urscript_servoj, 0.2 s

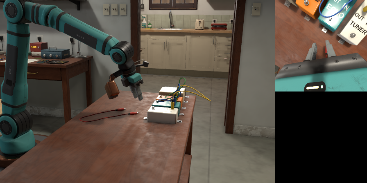R joints -16 6 108 21 55 118, 696 248 80, 13 34 -93, 93 -38 0, 31. Camera 1442 -791 452, -56 78 -26, 81 59 0
servoj([-0.2772, 0.1010, 1.8780, 0.3620, 0.9572, 2.0559])
rq_move(184)

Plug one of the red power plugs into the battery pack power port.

servoj([-0.2398, 0.0597, 1.9718, 0.4596, 0.8076, 2.0919])
